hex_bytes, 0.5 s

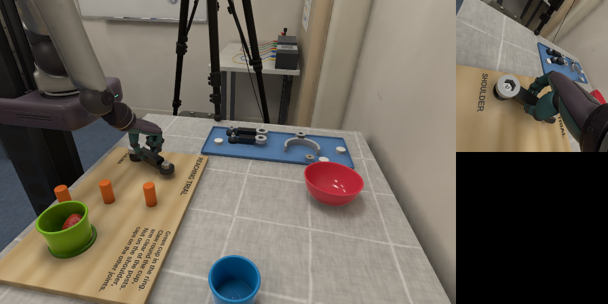R -234 439 706, 2 100 -1, 64 -1 76, 22, tips 15 28 124, 23 65 125, 6 65 125, -10 43 56, -22 41 51. Base. Camera 498, 1 52 85, 100 -1 0

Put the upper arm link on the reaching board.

7FF80C8828008047E4ECD800800800800800800800800800800800800800800800800800800
